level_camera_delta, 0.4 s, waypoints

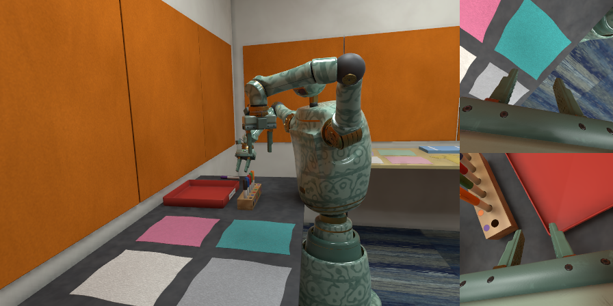R 49 382 1652, -29 79 -54, -86 3 51, 42. L 98 174 1054, 0 100 2, 98 0 17, 60. Base. Camera 493, -1 17 99, 100 5 0

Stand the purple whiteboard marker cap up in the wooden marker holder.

R467502568529541480500 L500500500
